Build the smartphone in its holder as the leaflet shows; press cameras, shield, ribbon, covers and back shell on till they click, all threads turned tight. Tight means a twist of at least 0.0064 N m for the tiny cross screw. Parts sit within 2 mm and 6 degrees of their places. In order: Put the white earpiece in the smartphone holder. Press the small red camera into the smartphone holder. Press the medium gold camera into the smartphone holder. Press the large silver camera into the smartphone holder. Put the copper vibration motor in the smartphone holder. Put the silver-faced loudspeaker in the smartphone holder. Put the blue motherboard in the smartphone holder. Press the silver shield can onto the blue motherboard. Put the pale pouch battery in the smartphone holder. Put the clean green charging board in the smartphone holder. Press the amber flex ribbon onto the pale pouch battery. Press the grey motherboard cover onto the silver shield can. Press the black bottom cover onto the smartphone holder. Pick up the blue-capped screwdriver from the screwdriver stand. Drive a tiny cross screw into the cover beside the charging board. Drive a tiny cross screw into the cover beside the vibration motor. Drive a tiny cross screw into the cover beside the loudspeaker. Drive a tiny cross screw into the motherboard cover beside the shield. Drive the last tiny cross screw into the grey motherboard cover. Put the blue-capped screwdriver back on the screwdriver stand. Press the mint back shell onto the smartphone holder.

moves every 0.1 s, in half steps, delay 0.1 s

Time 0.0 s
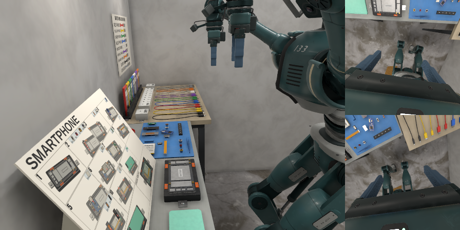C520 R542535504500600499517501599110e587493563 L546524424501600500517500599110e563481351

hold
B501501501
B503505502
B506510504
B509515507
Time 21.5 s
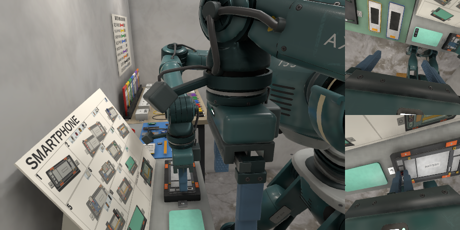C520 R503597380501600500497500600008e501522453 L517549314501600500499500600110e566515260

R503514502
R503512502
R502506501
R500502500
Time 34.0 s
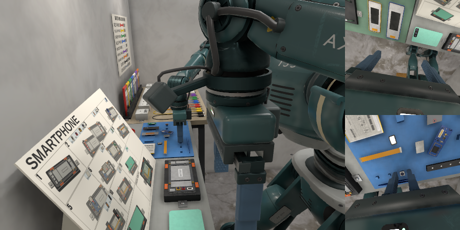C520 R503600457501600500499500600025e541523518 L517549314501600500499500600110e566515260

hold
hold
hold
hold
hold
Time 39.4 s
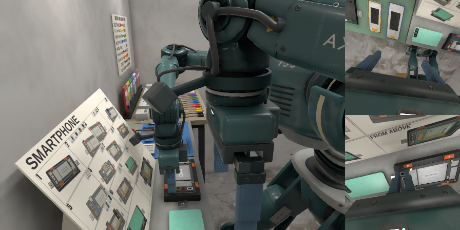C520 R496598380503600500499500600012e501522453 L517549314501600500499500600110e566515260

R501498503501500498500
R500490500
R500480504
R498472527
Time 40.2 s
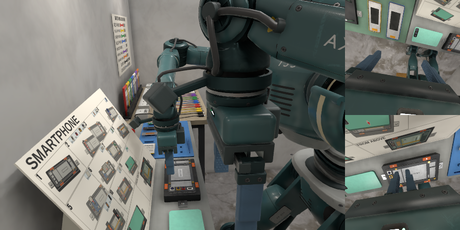C520 R495591394503600500498500600017e502518464 L517549314501600500499500600110e566515260

R496500605
R494500604
R493500605
R494500604
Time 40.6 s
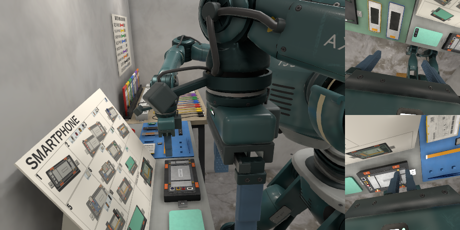C520 R493591417502600499498501600017e510517486 L517549314501600500499500600110e566515260

R494500604502500501500e557502576
R494502604e562500572
R494500604e567504568
R494500604e570506563
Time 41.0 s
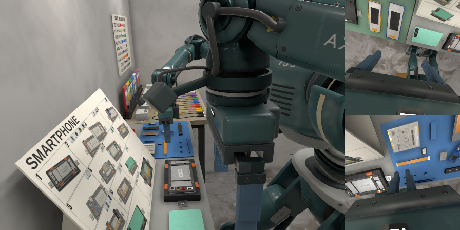C520 R492591441502600500498500600017e523518504 L517549314501600500499500600110e566515260

R493500605
R492500603
R492500603
R493500605
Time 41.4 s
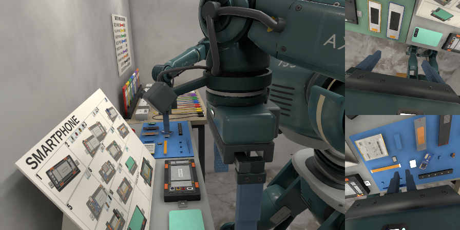C520 R490591464502600500498500600017e539520517 L517549314501600500499500600110e566515260

R492500603499500502500
R491500604
R493502601
R495512590
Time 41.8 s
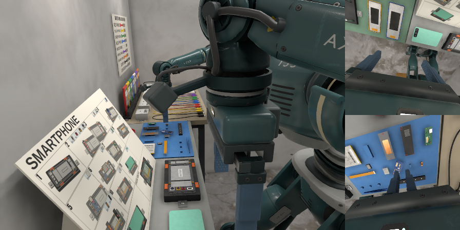C520 R489591487501600499498501600017e552524523 L517549314501600500499500600110e566515260

R496522572
R497526540
R497524512
R500514500502500501500
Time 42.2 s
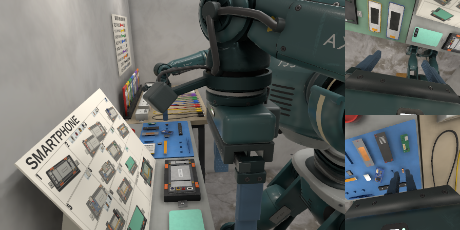C520 R488595500501600499498501600017e558526525 L517549314501600500499500600110e566515260

hold
R500500500
hold
R498502499e497494498
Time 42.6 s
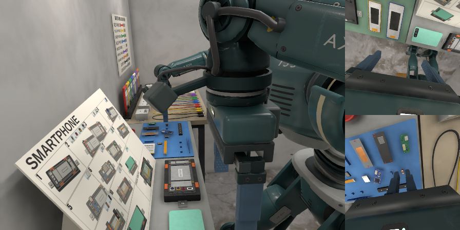C520 R488597500501600500498500600017e557527525 L517549314501600500499500600110e566515260

R500512500e498494499
R500520500502500501500
R500518500
R500512500
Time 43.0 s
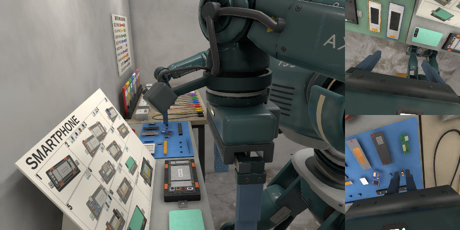C520 R488599500501600501498499600017e557526525 L517549314501600500499500600110e566515260

R500506500
hold
hold
R500500500500500500494
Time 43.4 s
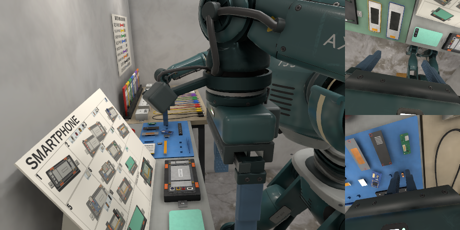C520 R488601500501600501498499600017e556526525 L517549314501600500499500600110e566515260

hold
R500500500500500500497
R500500500500500500497
R500500500500500500497
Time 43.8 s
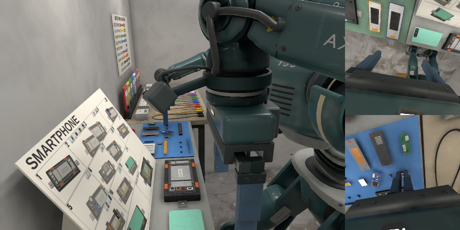C520 R488601500501600501498499600006e556526525 L517549314501600500499500600110e566515260

hold
hold
hold
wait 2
R500490500
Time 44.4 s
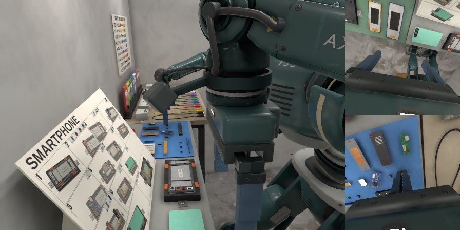C520 R488601500501600501498499600004e556526525 L517549314501600500499500600110e566515260

R501476498503502499500
R504460486
R504462481500500500500
R502482489
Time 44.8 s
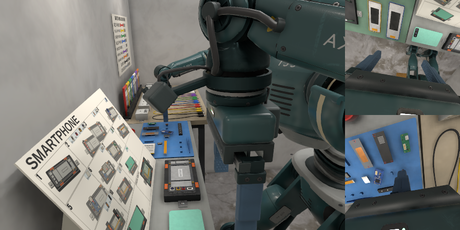C520 R488596499501600502499498600000e557526525 L517549314501600500499500600110e566515260

hold
hold
R500490500
R501484503500500500517
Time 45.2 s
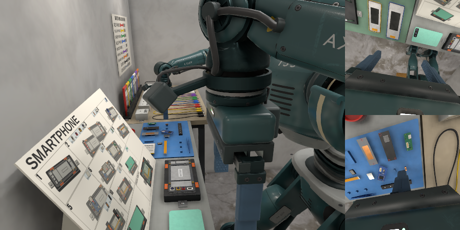C520 R489593498501600502499498600000e557525525 L517549314501600500499500600110e566515260

R498502511
R497524517
R499530513
R500524504
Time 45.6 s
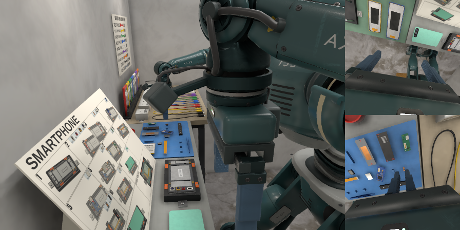C520 R488594500501600501499499600017e557526525 L517549314501600500499500600110e566515260

R500514500
hold
hold
hold
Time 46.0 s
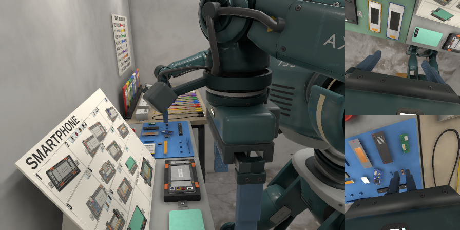C520 R488597500501600502499498600017e557526525 L517549314501600500499500600110e566515260

R500510500
R500520500500498500500
R500518500
R500510500
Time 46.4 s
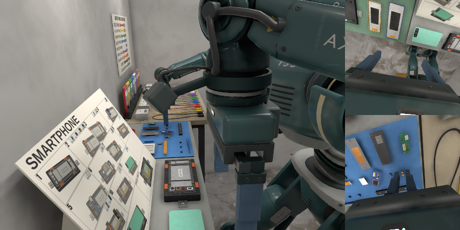C520 R488600500501600502498498600017e557526525 L517549314501600500499500600110e566515260

R500506500
hold
hold
R500500500500500500494
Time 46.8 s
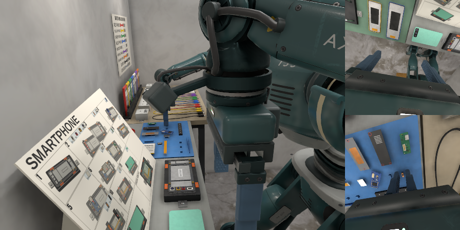C520 R488601500501600502498498600017e556527525 L517549314501600500499500600110e566515260

hold
hold
R500500500500500500497
hold
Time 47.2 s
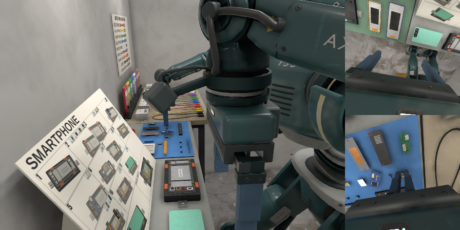C520 R488601500501600502498498600007e556527525 L517549314501600500499500600110e566515260

R500498500500500500497
hold
R500500500
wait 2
R500500500500500500504
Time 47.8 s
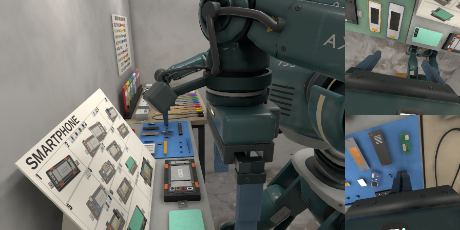C520 R488601500501600502498498600004e556527525 L517549314501600500499500600110e566515260

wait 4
R500490500
R501476498498500499500
R503458488
R506450471
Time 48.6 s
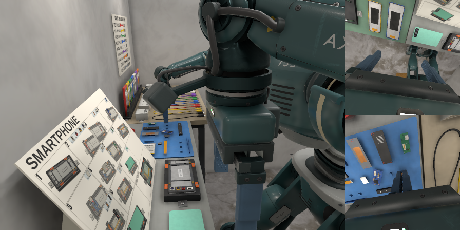C520 R488598500501600501498499600004e557526525 L517549314501600500499500600110e566515260

R513464440
R517486413500502500500
R519496402e467488489
R520500400e460484485
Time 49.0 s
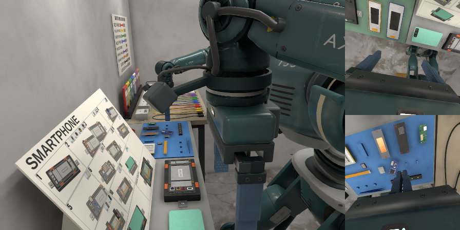C520 R491591485501600501499499600004e555525524 L517549314501600500499500600110e566515260

R520500400e453486481
R518500399e444486473
R518500399
R520500400
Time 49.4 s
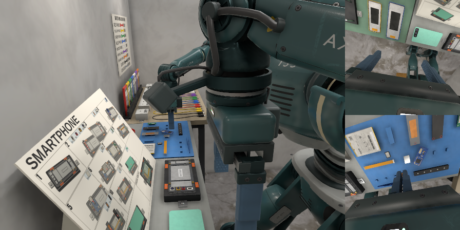C520 R495591465501600501499499600004e544522520 L517549314501600500499500600110e566515260

R520500400
R520500400500500500500
R519498402
R519498402e432484431
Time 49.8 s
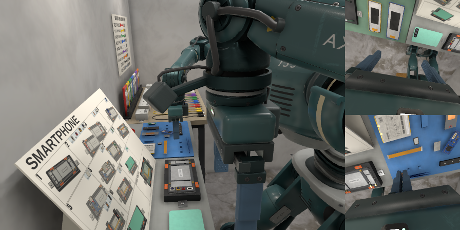C520 R500591440501600501499499600004e529519510 L517549314501600500499500600110e566515260

R520500400
R518502404
R515510416
R513518431
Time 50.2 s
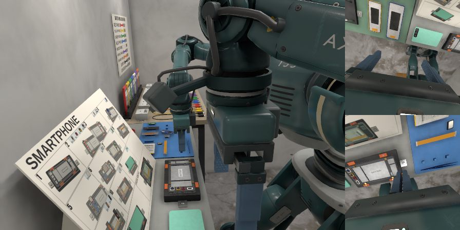C520 R504591421501600501499499600004e514517492 L517549314501600500499500600110e566515260

R506524462
R503524488
R500514500
hold
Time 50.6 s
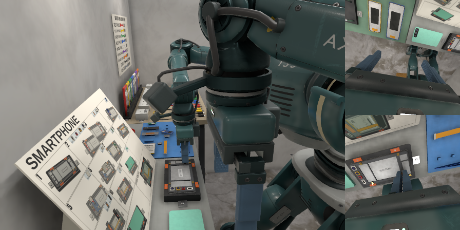C520 R506596411501600501499499600004e508520483 L517549314501600500499500600110e566515260

hold
R499506502
R499512502
R500512500498500499500
R500508500
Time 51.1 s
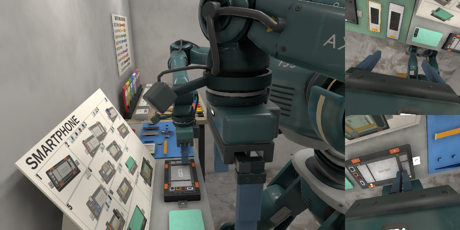C520 R506597411501600501499499600004e508521483 L517549314501600500499500600110e566515260

R500504500
hold
hold
R500502500500500500510
R500502500500500500505
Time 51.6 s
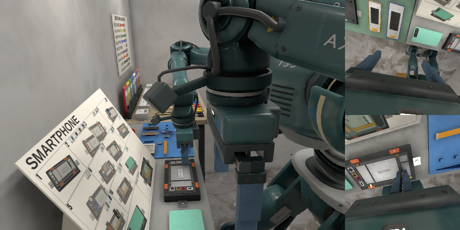C520 R506598411501600500499500600004e508522484 L517549314501600500499500600110e566515260

hold
hold
R500496500
R502486501502500501500
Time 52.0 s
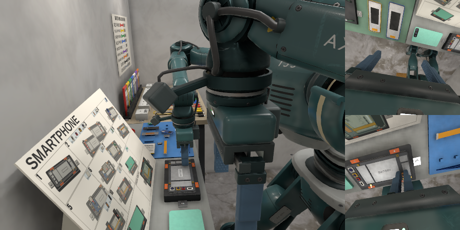C520 R506598411501600500499500600008e508522484 L517549314501600500499500600110e566515260

R495472513502498501518
R481464535
R468470560500498500500e534478556
R458486582500496500500
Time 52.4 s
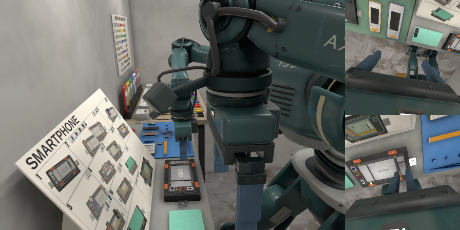C520 R504593415501600501498499600021e511519487 L517549314501600500499500600110e566515260

R451496594500496500500
R449500597500496500500
R450500596500496500500
R450500596500496500500
